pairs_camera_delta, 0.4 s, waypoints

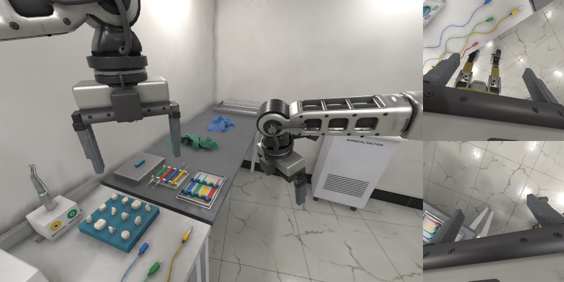R 191 114 478, 31 77 55, 38 43 -82, 110. L -119 25 298, 0 89 46, 92 -18 34, 110. Base. Head -22 28. Camera 571, 0 -89 -47

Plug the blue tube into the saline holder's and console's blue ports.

R: position x=+0 y=+0 z=-1 rotation rx=+0.1 ry=+0.0 rz=+0.0 | L: position x=+0 y=+0 z=-2 rotation rx=+0.1 ry=+0.0 rz=+0.0 | base forward=-1 left=+0 turn_left=+2.7
